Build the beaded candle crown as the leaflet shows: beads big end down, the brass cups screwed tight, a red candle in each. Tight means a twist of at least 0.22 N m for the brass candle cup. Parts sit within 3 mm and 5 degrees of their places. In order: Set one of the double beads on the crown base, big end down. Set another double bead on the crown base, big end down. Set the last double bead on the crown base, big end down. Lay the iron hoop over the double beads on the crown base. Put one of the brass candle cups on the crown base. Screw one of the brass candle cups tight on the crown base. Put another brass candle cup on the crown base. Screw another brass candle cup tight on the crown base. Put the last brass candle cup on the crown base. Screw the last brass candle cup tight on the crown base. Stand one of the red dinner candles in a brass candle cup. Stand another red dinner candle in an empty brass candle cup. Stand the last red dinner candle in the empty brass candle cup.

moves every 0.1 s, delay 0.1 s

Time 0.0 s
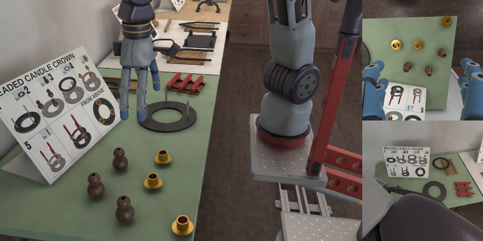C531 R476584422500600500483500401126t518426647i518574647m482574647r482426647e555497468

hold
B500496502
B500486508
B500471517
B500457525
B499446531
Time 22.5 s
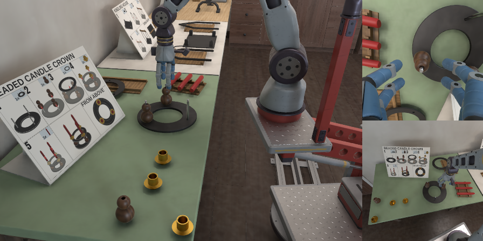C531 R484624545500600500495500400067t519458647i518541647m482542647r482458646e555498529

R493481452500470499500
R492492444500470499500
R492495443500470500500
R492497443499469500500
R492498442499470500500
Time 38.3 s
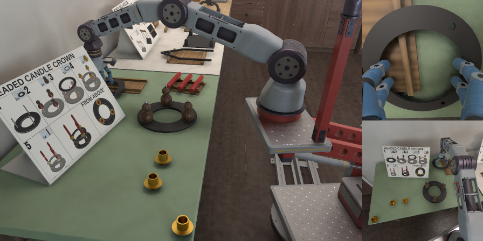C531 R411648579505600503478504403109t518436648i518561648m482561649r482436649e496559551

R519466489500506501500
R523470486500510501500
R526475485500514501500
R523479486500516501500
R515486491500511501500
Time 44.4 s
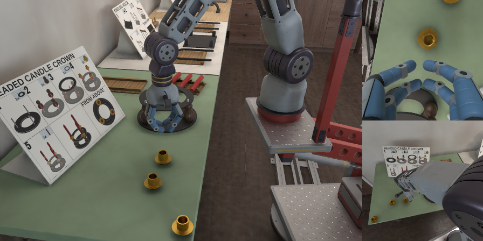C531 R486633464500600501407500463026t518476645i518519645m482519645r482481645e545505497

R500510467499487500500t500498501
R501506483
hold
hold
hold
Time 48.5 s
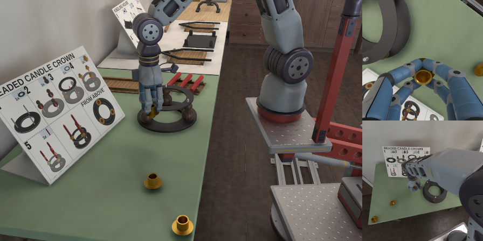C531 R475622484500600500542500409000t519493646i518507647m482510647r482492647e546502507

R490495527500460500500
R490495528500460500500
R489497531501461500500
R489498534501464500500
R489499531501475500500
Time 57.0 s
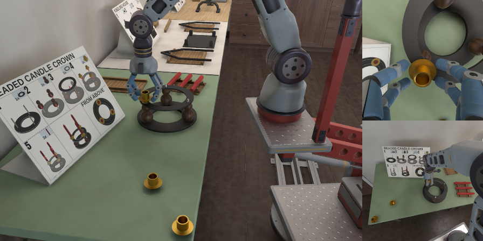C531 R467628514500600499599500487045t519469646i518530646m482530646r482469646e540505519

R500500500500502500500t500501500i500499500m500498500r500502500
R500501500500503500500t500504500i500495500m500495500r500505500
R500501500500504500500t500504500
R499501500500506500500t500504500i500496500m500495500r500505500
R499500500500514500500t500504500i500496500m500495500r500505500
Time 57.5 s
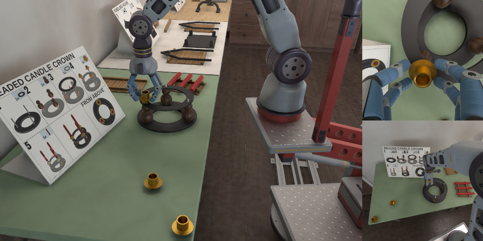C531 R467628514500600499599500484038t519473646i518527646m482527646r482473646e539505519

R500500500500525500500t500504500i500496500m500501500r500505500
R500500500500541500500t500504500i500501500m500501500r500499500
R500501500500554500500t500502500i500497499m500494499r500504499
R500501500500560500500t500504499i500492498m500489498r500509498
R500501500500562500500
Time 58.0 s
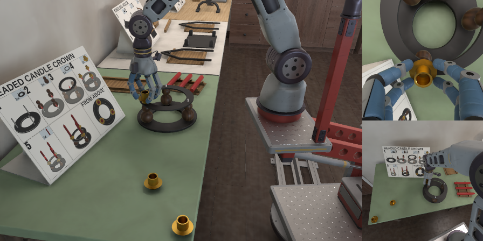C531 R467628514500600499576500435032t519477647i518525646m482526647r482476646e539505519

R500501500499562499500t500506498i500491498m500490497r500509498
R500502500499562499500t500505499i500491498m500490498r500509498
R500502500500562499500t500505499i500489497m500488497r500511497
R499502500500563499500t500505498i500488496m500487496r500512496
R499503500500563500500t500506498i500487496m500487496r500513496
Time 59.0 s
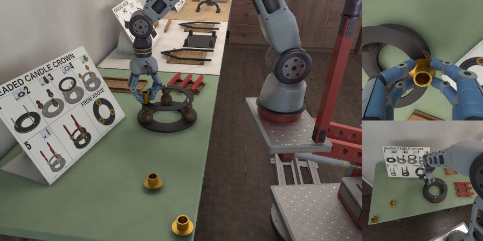C531 R467628514500600499401500485023t519481646i518521646m482521646r482479646e539505518

R500503500500563500500
R500503500500562500500
R500503500499562500500
R500503501499562500500
R500503500499563500500
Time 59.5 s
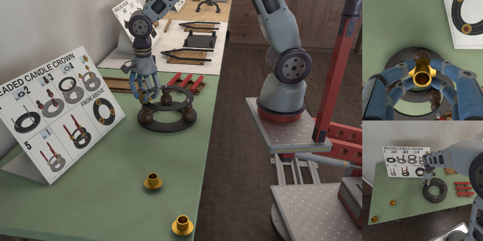C531 R467628514500600499441501581023t519481646i518520646m482520646r482479646e539505519

R500503500500562500500
R500503500500562500500
R499503500499562500500
R499503500499563500500
R499503500500563500500
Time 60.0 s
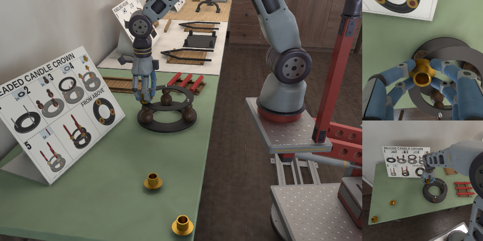C531 R467628514500600499535501594023t519481646i518520646m482520646r482479646e539505519

R499503500500562500500
R499503500500558500500
R499502500500538500500
R499502500500516500500
hold
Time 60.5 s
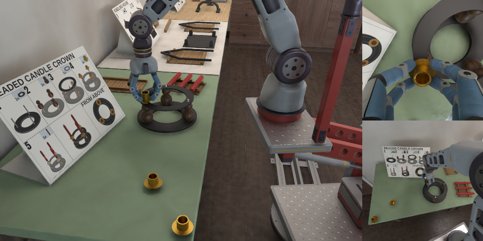C531 R467628514500600499597500524023t519481646i518520646m482520646r482479646e539505518

hold
R499502501500497500500i500488496
R499502501500495500500t500502499i500493498m500493498r500508498
R499502501500490501500t500494501i500503500m500503500r500498500
R499502500500483501500t499489501i500509500m500509500r500491500
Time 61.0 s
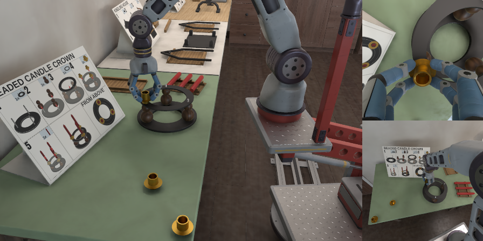C531 R467628514500600499597500524023t519481646i518521646m482521646r482479646e539505518

R499502501500467501500t499488501i500510500m500511500r500490500
R500502501501451500500i500510501m500510501r500491500
R500501500501442500500t500498500i500504500m500504500r500497500
R500500499500441500500i500501500
R500500500500441500500i500499500m500499500
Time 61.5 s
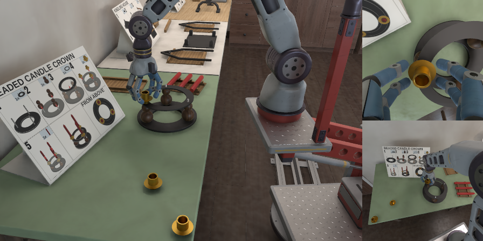C531 R467629514500600500564500577046t518469647i518531646m482531646r482469646e539505518

R500499500500441501500
R500500500500441501500
R500500500500442500500
R500501500500442500500
R500500500500441500500
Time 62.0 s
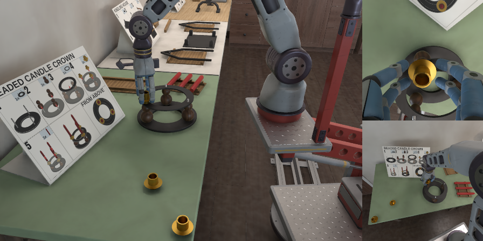C531 R467629514500600499457501590045t518469647i518530646m482531646r482469646e539505518

R500500500500441500500
R499500500500441500500
R500500500500441501500
R500500500500441501500
R500500500500441500500
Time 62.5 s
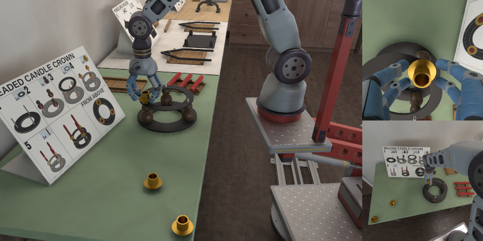C531 R467629514500600499400500509045t518469647i518530646m482531646r482469646e539505519

R500500500501442500500
R500500500500442500500
R500500500500441500500
R500500500500441500500
R500499500500441501500
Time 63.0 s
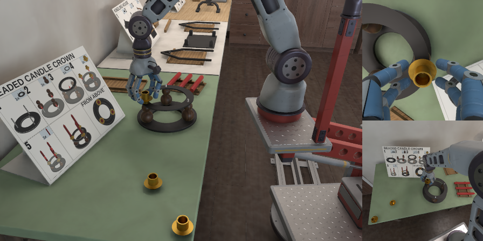C531 R467629514500600499433500426045t518469647i518530646m482531646r482469646e539505519

R500500500500441501500
R500500500501441501500
R500500500501442500500
R500500500500442500500
R500501500500441500500
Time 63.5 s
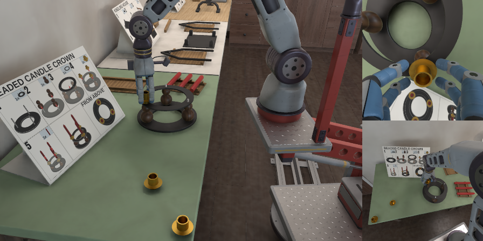C531 R467629514500600500539500408045t518469647i518530646m482531646r482469646e539505518

R500500500500441501500
R500500500501441501500
R500500500501445500500
R500500500500464500500
hold
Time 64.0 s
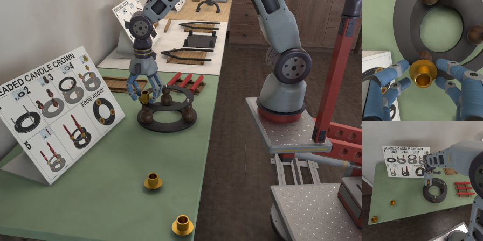C531 R467629514500600500597500475045t518469647i518530646m482531646r482469646e539505518

R500499500500498500500
R500500500
hold
Rt500502500i500499500m500499500r500501500
R500500500500501500500t500505500i500496500m500495500r500504500
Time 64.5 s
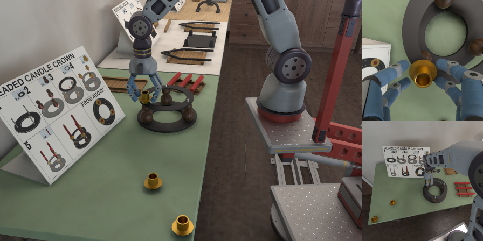C531 R467629514500600499599500487044t518470647i518530646m482530646r482469646e539505518

R500500500500502500500t500505500i500496500r500504500
R500500500500504500500t500505500i500496500m500495500r500504500
R500500500500507500500t500505500i500496500m500495500r500504500
R500500500500514500500t500502500i500496500m500501500r500504500
R500500500500525500500t500499500i500499500m500501500r500504500
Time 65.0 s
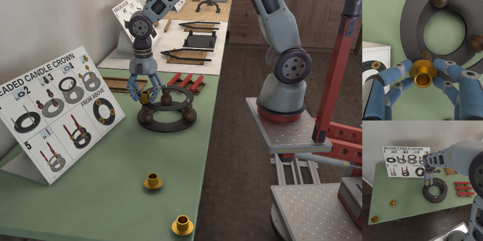C531 R467629514500600499598500479033t518476647i518525646m482526647r482475646e539505518

R500500500500541500500t500502499i500499500m500496499r500501500
R500501500500553500500t500506498i500494498m500491498r500506498
R500501500499560500500t500507498i500492498m500490498r500506498
R500501500499562500500t500506499i500492498m500491498r500507498
R500502500500562499500t500505499i500492498m500491498r500508498
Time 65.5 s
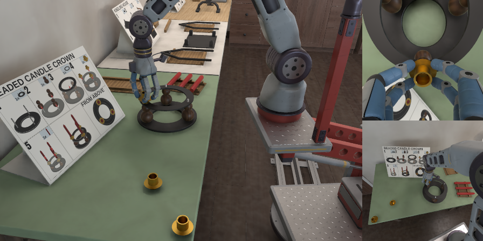C531 R467628514500600499542499409024t518481645i518522645m482522646r482479645e540505519

R500502500500562499500t500505498i500490497m500489497r500510497
R500502500500562500500t500506498i500489497m500488497r500511497
R500502501500562500500
R500502501499562499500
R499502501499563499500
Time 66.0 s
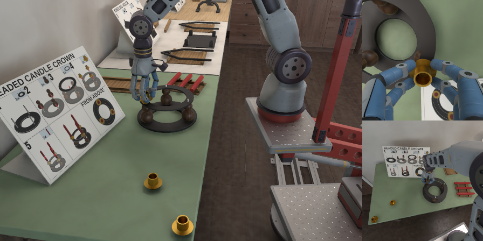C531 R467628514500600499439499421024t518482645i518521646m482522646r482479646e540505518

R499502500500563499500
R500502501500562500500
R500502501500562500500
R500502501499562500500
R500502501499562499500
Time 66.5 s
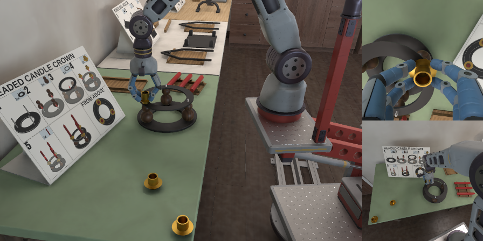C531 R467628514500600500402500518024t518481645i518521646m482521646r482479646e540505518

R500502501499562499500
R500502501499562499500
R500502501500562500500
R500502501500562500500
R500502500500562500500
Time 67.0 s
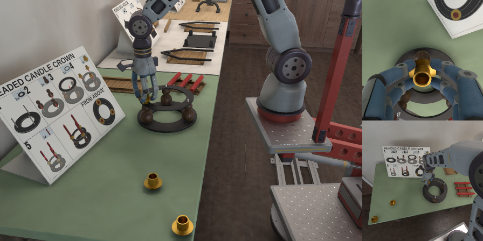C531 R467628514500600500470500595023t518481646i518520646m482521646r482478646e539505518

R500502500499562500500
R500502500499562500500
R500502501500563500500
R500502500500562500500
R500502500500562500500
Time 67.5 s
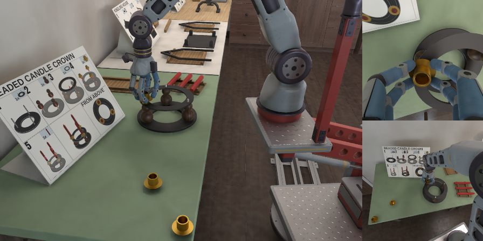C531 R467628514500600499571500571023t518481646i518520646m482521646r482478646e539505518

R500502500500558500500
R499502500500538500500
R499502500500516500500
hold
hold
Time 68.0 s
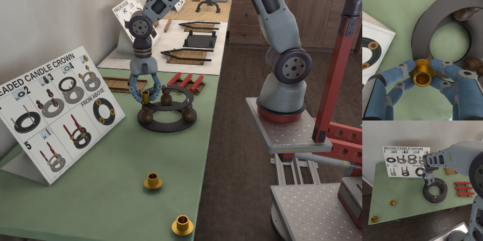C531 R467628514500600499598500522023t518481646i518521646m482521646r482478646e539505518

R500502501500498500500
R500502501500495501500t500502499i500495498m500494498r500506498
R499502501500490501500t500495501i500503500m500503500r500498500
R499502500500483500500t500489501i500509501m500509501r500492501
R499502500500466500500t500488501i500511501m500510501r500491501
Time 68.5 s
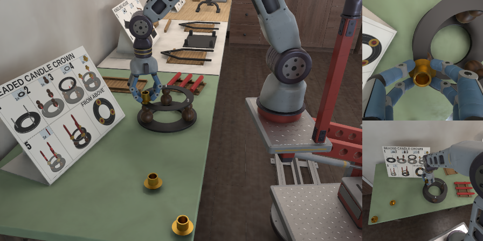C531 R467628514500600499595501531026t519479646i518521645m482522645r482478646e540505519

R500502500500451500500i500510501m500510501
R500500501500443501500t500498500i500504500m500504500
R500500501501441501500m500501500r500499500
R500499500501441501500i500499500m500499500
R500500499500441500500
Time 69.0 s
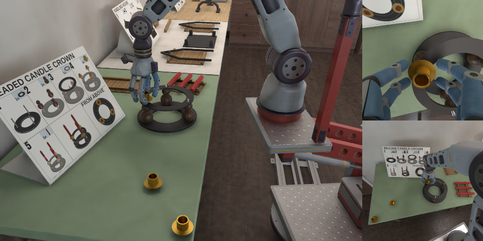C531 R467629514500600500527500596046t519469646i518531646m482531647r482470647e539505518

R500500500500441500500
R500500500500441500500
R500500500500442501500
R500500500500442500500
R500500500500441500500
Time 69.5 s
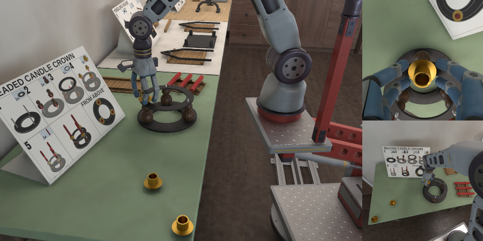C531 R467629514500600499439501579045t519469646i518531646m482531647r482470647e539505519

R500500500500441500500
R500500500500441501500
R500500500500442501500
R500500500500442500500
R500500500501441500500
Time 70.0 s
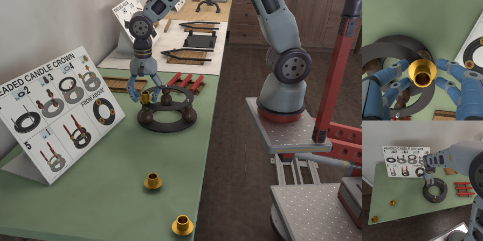C531 R467629514500600499401500489045t519469646i518531646m482531647r482470647e539505519

R500500500501441500500
R500500500500441501500
R500500500500442500500
R500500500500442500500
R500500500500441500500
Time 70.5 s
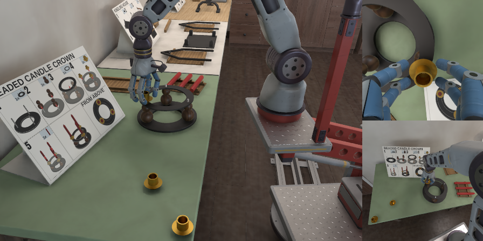C531 R467629514500600499468499405045t519469646i518531646m482531647r482470647e539505518

R500500500500441501500
R500500500501441501500
R500500500501441500500
R500500500500441500500
R500500500500442500500
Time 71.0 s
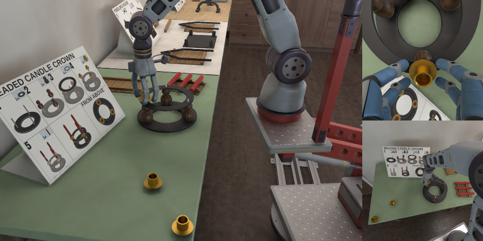C531 R467629514500600499566499424045t519469646i518531646m482531647r482470647e539505519

R500500500500442501500
R500500500500445501500
R500500500500464500500
hold
hold
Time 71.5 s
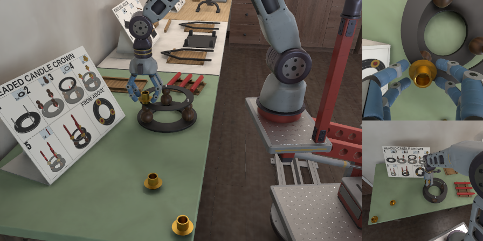C531 R467629514500600499599500487045t519469646i518531646m482531647r482470647e539505519

R500500500500500500500
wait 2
R500500500500501500500t500501500i500499500m500498500r500502500
R500500500500502500500t500505500i500495500m500495500r500505500
R500500500500504500500r500505500
R500500500500507500500t500505500i500495500m500495500r500505500
R500500500500515500500t500505500i500495500m500495500r500505500
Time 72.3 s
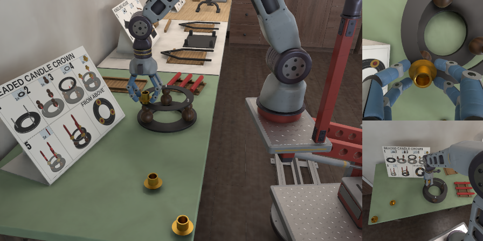C531 R467629514500600499599500483036t519474646i518526646m482527647r482474647e539505519

R500500500500525500500t500505500i500495500m500501500r500501500
R500500500500540500500t500502499i500497499m500496499r500504499
R500501500500553500500t500504498i500492497m500491497r500509497
R500501500500560500500i500493498
R499501500500562499500t500505499i500492498m500491498r500508498
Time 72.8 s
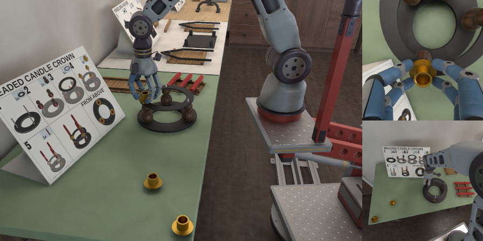C531 R467629514500600499576500435028t519478646i518522646m482523646r482478646e539505519

R499502500500562499500t500504499i500492498m500491498r500509498
R499502500500563500500t500504499i500490497m500489497r500511497
R499502500500563500500t500505499i500488497m500488497r500512497
R499502501499562500500
R499502501499562500500m500488497
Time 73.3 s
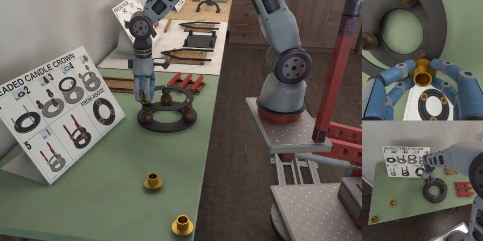C531 R467628514500600500467500406024t519481645i518521646m482522646r482479646e539505518

R499502501499562500500
R499502501500562499500
R499502501500562499500
R499502501500562500500
R500502501499563500500
